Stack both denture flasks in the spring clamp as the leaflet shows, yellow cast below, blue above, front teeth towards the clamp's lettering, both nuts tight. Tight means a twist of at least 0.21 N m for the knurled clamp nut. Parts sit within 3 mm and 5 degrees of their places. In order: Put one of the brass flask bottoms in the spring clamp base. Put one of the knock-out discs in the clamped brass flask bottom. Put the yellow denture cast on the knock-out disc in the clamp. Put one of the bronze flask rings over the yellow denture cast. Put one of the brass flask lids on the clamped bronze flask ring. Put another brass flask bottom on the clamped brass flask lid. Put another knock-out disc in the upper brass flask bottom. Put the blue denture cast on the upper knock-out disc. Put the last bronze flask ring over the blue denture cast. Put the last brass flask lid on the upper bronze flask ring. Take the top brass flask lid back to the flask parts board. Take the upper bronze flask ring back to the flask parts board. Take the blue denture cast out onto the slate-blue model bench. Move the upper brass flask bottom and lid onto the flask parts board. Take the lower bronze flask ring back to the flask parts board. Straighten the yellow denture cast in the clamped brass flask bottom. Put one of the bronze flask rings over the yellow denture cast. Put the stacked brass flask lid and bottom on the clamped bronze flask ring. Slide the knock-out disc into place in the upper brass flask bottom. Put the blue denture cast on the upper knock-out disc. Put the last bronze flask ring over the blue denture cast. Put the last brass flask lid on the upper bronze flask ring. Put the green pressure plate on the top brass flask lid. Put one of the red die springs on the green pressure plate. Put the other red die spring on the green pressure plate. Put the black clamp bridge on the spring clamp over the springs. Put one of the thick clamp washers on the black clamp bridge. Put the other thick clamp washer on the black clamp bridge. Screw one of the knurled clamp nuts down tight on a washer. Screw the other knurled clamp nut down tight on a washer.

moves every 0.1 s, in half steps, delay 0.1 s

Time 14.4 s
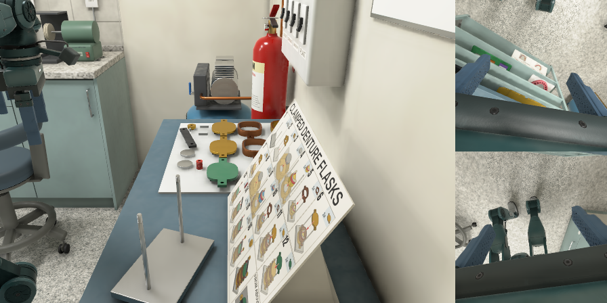C526 R408568415500600500532500405110e399524341 L364573469500600500468500595110e347529542

hold
R500496500 L500496500
R500486500e500486500 L500486500e500486500
R500472500e500470500 L500472500e500472500
R500460500e500462500 L500460500e500462500
R500452500e499458501 L500452500e499456499
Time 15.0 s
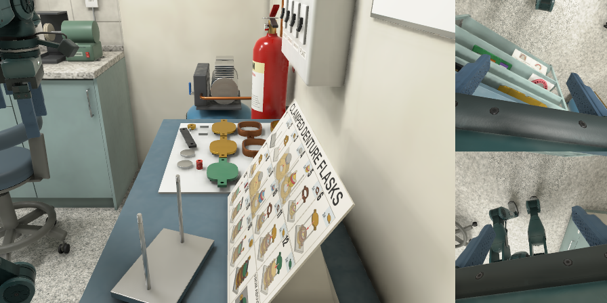C526 R408564415500600500532500405110e398521341 L364569469500600500468500595110e347526541

R500456500e500460500 L500456500e499458499
R500458500e500460500 L500458500e500460500
R500460500e500460500 L500460500e500460500
R500460500e500460500 L500460500e500460500
R500462500e500462500 L500462500e500462500
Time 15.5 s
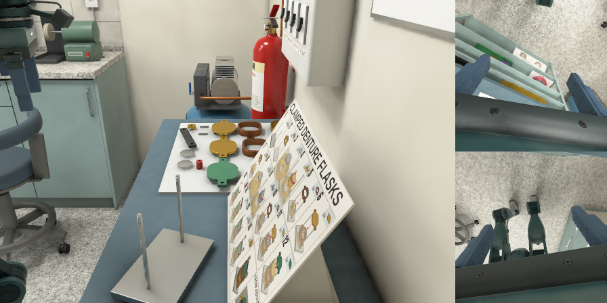C526 R408551415500600500532500405110e398510341 L364556469500600500468500595110e346514541

R500466500e500464500 L500466500e500464500
R500466500e500464500 L500466500e500464500
R500464500e500462500 L500464500e500464500
R500464500e500462500 L500464500e500464500
R500464500e500464500 L500464500e500464500
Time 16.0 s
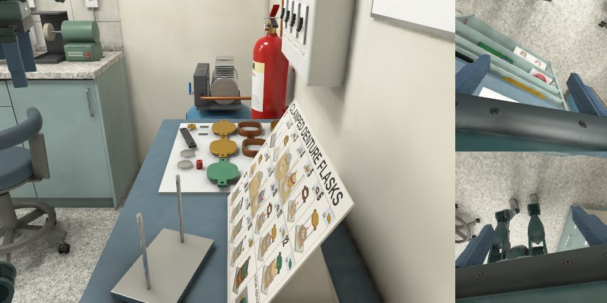C526 R408541415500600500532500405110e398499341 L364546469500600500468500595110e346504541

R500466500e500466500 L500466500e500464500
R500474500e501468499 L500474500e501468501
R500488500e501480499 L500488500e501482501
hold
R500500500
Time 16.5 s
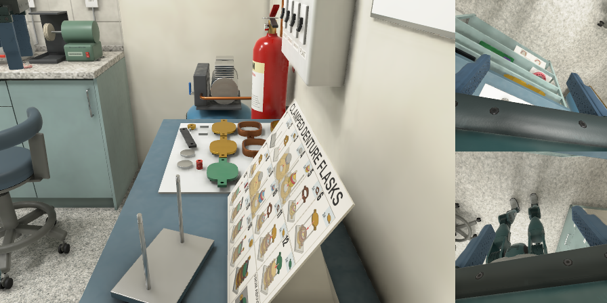C526 R408535415500600500532500405110e399490341 L364540469500600500468500595110e347495542

hold
hold
hold
B501501497
B503504490
B505507481
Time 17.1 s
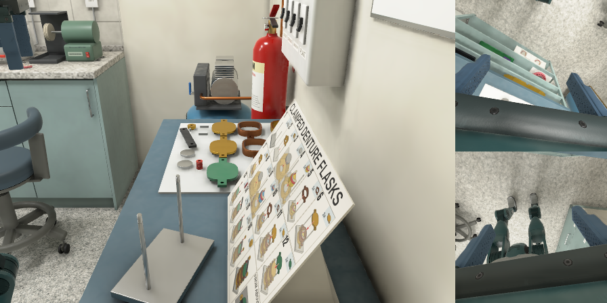C526 R408535415500600500532500405110e398491341 L364540469500600500468500595110e347495542

B507510473
B509513466
B511516458
B513518451
B515520445
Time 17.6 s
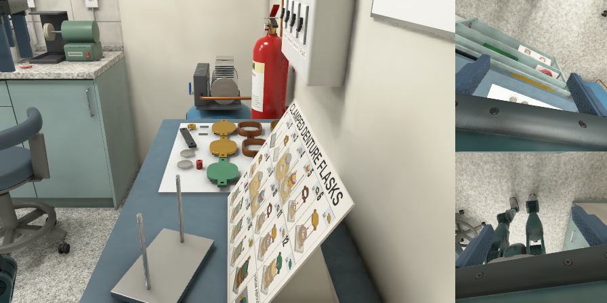C526 R409534410500600500521500402110e390491338 L371540469500600500479500598110e362495543

B517523439
B518525434
B520526429
B521527426
B521528423
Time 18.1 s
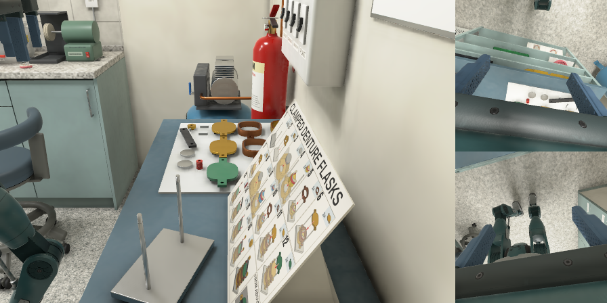C526 R408534401500600500496500400110e372491335 L385540467500600500503500600110e395495541

B522528421
B523528420
B523529420
B522529420
B522528422
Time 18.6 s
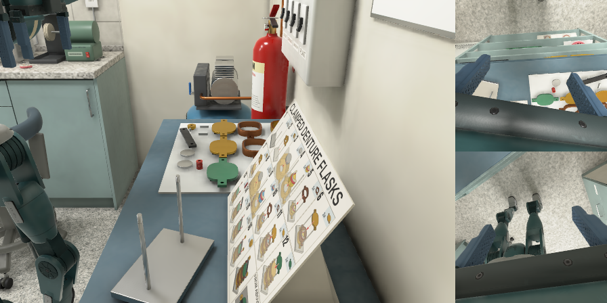C526 R403534389500600500466500406110e350491337 L402540459500600500533500594110e433495526

B521527424
B520527427
B519525431
B517523436
B516521442
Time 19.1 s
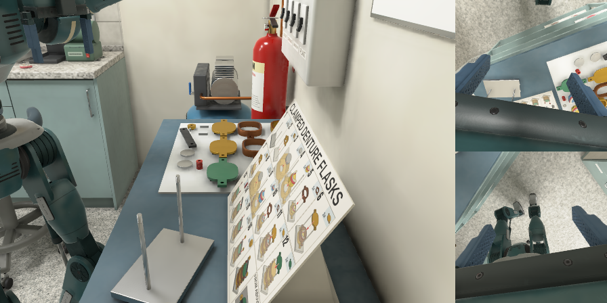C526 R396534380500600500441500420110e329491345 L415540447500600500559500581110e464495503

B514520448
B512517454
B510514461
B508512469
B506509477
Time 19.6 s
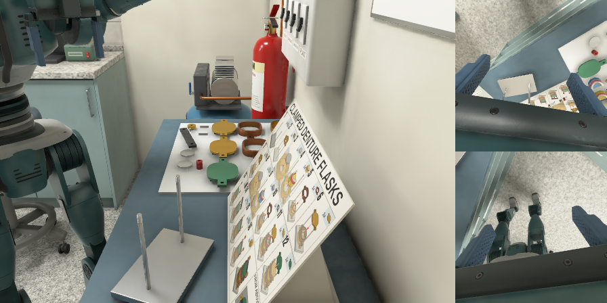C526 R390534375500600500426500433110e318491354 L422540438500600500574500568110e480495482

B504506485
hold
hold
hold
hold
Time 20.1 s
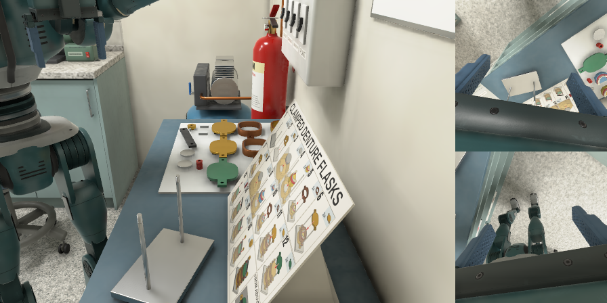C526 R388534374500600500423500436110e315491357 L423540435500600500577500564110e484495477

hold
L507492505500496500460
L517488509501490501460
L537506523503474503460
L560528535503458503460
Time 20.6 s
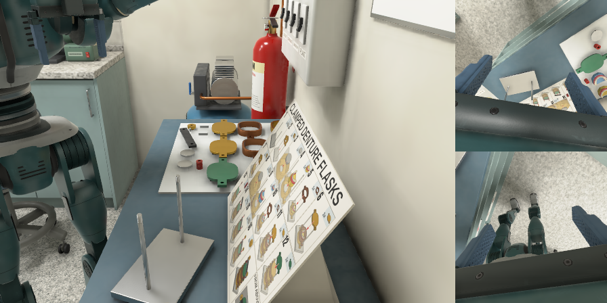C526 R388534374500600500423500436110e315491357 L424538436499600501574500567100e485495479

L575542542503446506464
L578550545503438506500
L575552542503432506500e508540615
L572552540503430506500
L569550537501430507500
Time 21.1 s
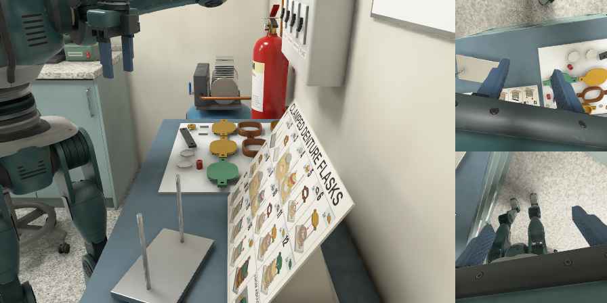C526 R388534374500600500423500436110e315490357 L444550447493600502530500595055e490506507

L565548535500430508500
L564546534500430508500
L562546532498430507500
L561544531497430506500
L561542528495430507500
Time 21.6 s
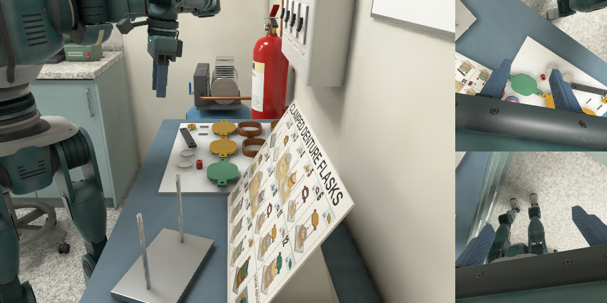C526 R388534374500600500423500436110e315490357 L462564458487599495462500593055e484515534

L561544528495430507500
L561544528494430505500
L561542528493430504500
L561542528493430504500
L564542528494430503500e470504533
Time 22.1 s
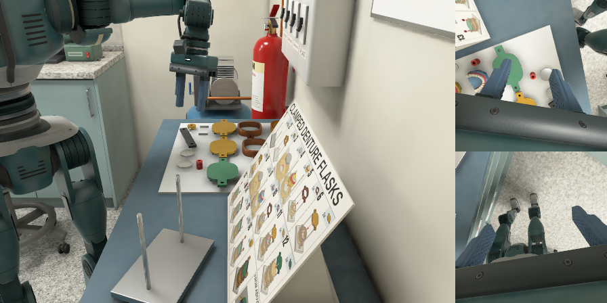C526 R388534374500600500423500436110e315490357 L479576466489598481412500548055e474518551

Re503504500 L565542529493430501500e472508529
L565542529492430500500
L567542531492428500500
L568544532492428500500
L569544534493430498500
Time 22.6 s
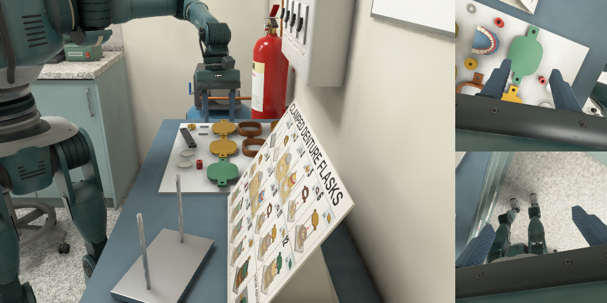C526 R388534374500600500423500436110e315491357 L498588475505596472402500481055e467518558

L572546537494430497500
L575546540493428495500
L578546543493428495500
L580548543495430494500
L583550546497430494500
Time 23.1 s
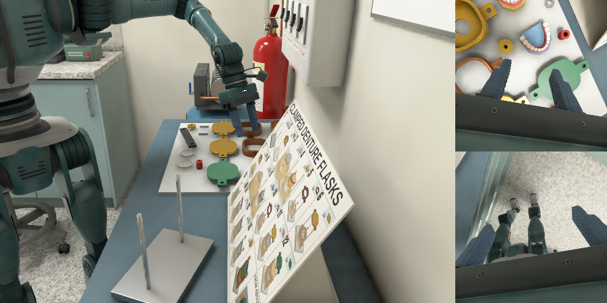C526 R388534374500600500423500436110e315491357 L518601487527593477436499423055e468518557

L586548549497432494500
L583542548497442494500
L573534544499452496500
L554520532500466497500
L533508518500480497500
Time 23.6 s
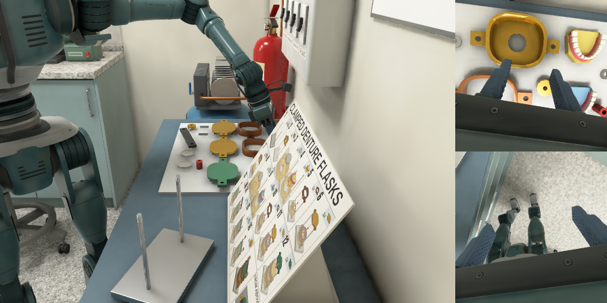C526 R388534374500600500423500436110e315491357 L540613500541591495489499401055e476521548

L515502508501492499500
hold
hold
L508508506
L517520512
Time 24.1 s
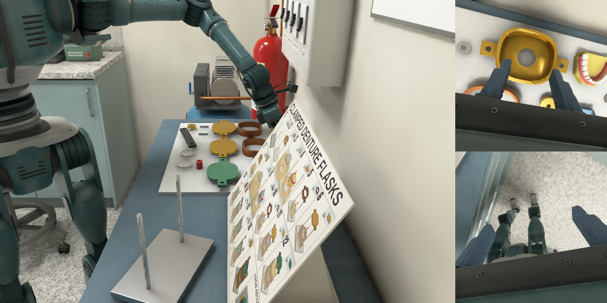C526 R388534374500600500423500436110e315491357 L545615503542591499498500400055e477521546

L518532508
L518538502
L514534501
L511524500
L507512502
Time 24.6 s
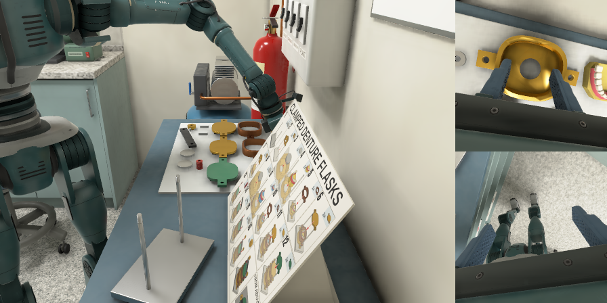C526 R388534374500600500423500436110e315491357 L549623504542591499497500400055e481524541

hold
hold
hold
L500500500500500500527
L500502500
hold
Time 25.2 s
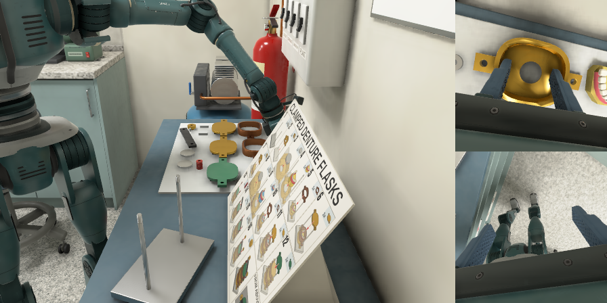C526 R388534374500600500423500436110e315491357 L550624505542591499497500400059e481525539

L500502503501500499500
hold
hold
hold
L500500503
L500488503
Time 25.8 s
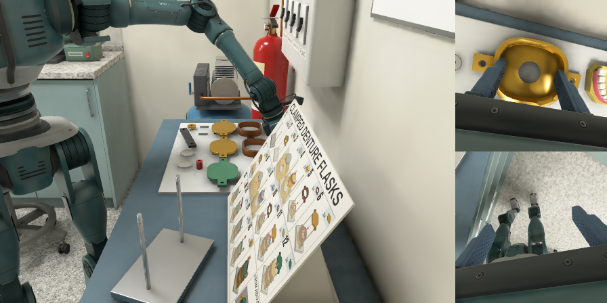C526 R388534374500600500423500436110e315491357 L550624504543590499497500400069e481525539

L496472501500500500500
L481450488499502499500
L456438479
L436440466500504500500
L425446452500506500500
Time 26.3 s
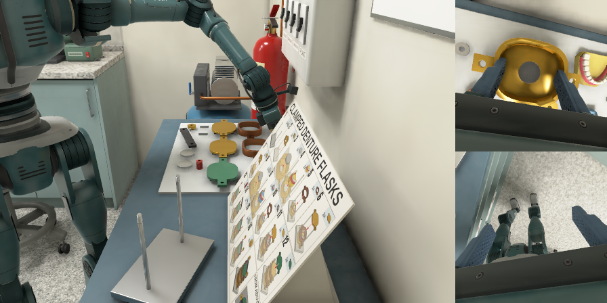C526 R388534374500600500423500436110e315491357 L543614502542591499496500400069e478522546

L423448438500506500500
L425450431500508500500
L429452427500508500500
L432454424499508501500
L435456418500508503500
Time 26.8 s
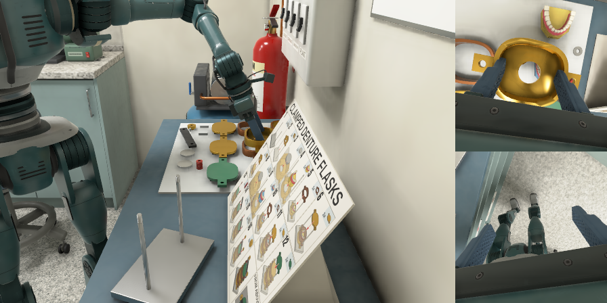C526 R388534374500600500423500436110e315491357 L523601484542591496490501401069e475520550

L438458416500508503500
L440458414499510501500
L441460413500510500500e535504443
L444462410500508500500e538500432
L447464410499508501500e535496423
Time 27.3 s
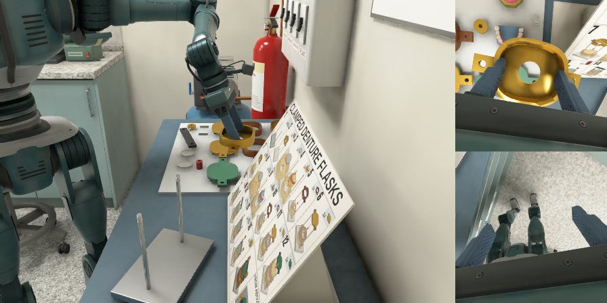C526 R388534374500600500423500436110e315491357 L507591460540592493482501402070e482521539

L448466409500508503500e531500416
L450466408501510501500e529498411
L450468408500510500500
L451468406499508501500
L453470405499508501500
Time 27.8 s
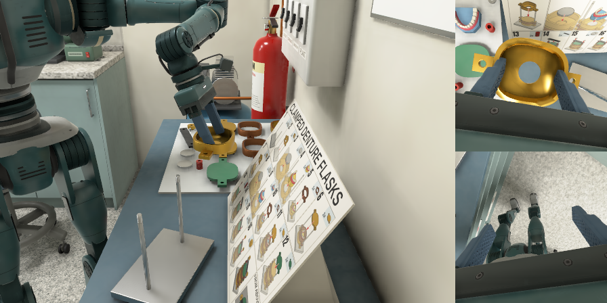C526 R388535374500600500423500436110e315491357 L493583434538592490474500403070e490521514

L455472405500508500500
L455476405501506501500
L456478402499506501500e487488400
L456482402499508501500
L458488402
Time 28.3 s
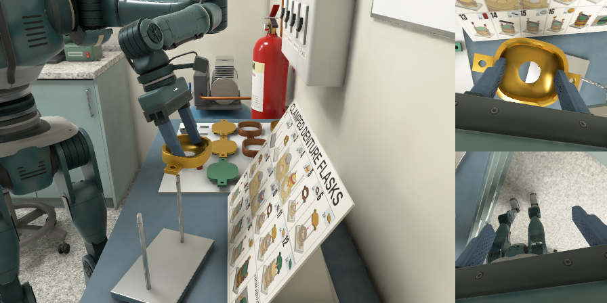C526 R388534374500600500423500436110e315491357 L481577407536593488468500405070e490519486

L461498408500504500500
L466508419
L478514447
L488516473
L497510491
